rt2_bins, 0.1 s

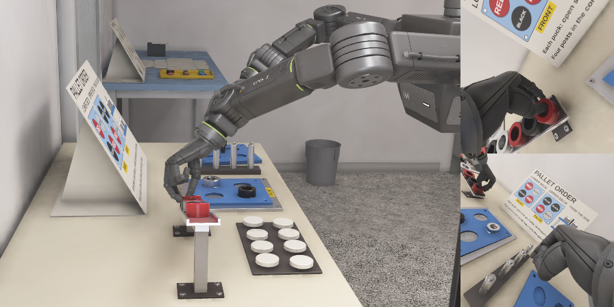R 522 -222 127, 15 23 -96, 93 30 22, 0, tips 18 37 67, 14 40 105, 5 37 62, -8 34 56, -19 32 50. L 653 166 61, 0 30 -95, -100 0 0, 3, tips 13 -30 104, 21 -45 106, 5 -45 105, -8 -34 52, -17 -33 47. Camera 706 1355 476, -12 -96 -26, -99 11 3

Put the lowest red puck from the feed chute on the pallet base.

0 128 128 128 128 128 128 255 128 128 128 128 128 128 128 128 128 128 128 128 128 128 128 125 121 139 127 128 128 255 128 128 128 128 128 128 128 128 128 128 128 128 127 128 127
